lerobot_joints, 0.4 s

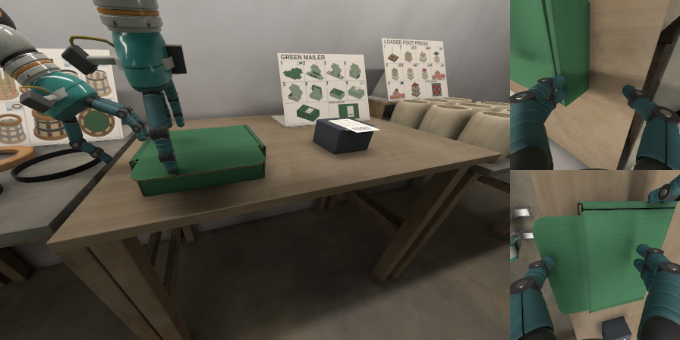R joints 101 28 -71 92 72 -90 82, 500 43 888, 22 -1 -97, 97 4 22, 118, tips 0 -68 145, 12 66 147, -12 66 147. L joints 85 55 -65 69 109 -69 -64, 604 169 847, 1 -48 -88, 0 88 -48, 81, tips 0 49 146, 12 -48 147, -12 -50 147. Torso joints 434. Base. Head -15 31. Camera 189 -23 993, 83 -22 -52, -26 -97 0
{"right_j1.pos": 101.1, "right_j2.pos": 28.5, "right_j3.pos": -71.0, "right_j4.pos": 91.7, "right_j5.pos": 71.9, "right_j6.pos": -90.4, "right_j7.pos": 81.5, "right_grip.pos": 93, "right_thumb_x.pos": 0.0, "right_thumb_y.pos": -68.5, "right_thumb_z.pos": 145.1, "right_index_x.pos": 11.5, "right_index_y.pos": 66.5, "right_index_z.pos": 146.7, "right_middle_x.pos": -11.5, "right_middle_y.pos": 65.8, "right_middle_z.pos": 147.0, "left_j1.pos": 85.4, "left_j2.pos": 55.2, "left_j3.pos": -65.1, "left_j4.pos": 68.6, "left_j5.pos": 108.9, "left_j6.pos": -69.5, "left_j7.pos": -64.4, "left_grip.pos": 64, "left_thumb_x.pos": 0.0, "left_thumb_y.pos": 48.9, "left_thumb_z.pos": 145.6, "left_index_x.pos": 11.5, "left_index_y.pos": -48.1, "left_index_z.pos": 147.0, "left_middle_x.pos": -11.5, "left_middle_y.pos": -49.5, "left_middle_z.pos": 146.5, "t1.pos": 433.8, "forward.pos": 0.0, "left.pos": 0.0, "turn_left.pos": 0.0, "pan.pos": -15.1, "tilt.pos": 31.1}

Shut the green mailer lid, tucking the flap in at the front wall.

{"right_j1.pos": 100.2, "right_j2.pos": 28.6, "right_j3.pos": -72.2, "right_j4.pos": 92.8, "right_j5.pos": 68.8, "right_j6.pos": -89.2, "right_j7.pos": 82.8, "right_grip.pos": 92, "right_thumb_x.pos": 0.0, "right_thumb_y.pos": -66.4, "right_thumb_z.pos": 146.1, "right_index_x.pos": 11.5, "right_index_y.pos": 66.4, "right_index_z.pos": 146.8, "right_middle_x.pos": -11.5, "right_middle_y.pos": 65.7, "right_middle_z.pos": 147.1, "left_j1.pos": 85.8, "left_j2.pos": 54.5, "left_j3.pos": -66.0, "left_j4.pos": 68.1, "left_j5.pos": 107.8, "left_j6.pos": -69.8, "left_j7.pos": -63.6, "left_grip.pos": 51, "left_thumb_x.pos": 0.0, "left_thumb_y.pos": 49.0, "left_thumb_z.pos": 145.6, "left_index_x.pos": 11.5, "left_index_y.pos": -45.9, "left_index_z.pos": 146.0, "left_middle_x.pos": -11.5, "left_middle_y.pos": -41.6, "left_middle_z.pos": 147.6, "t1.pos": 433.4, "forward.pos": 0.1, "left.pos": 0.0, "turn_left.pos": 0.0, "pan.pos": -14.9, "tilt.pos": 31.0}
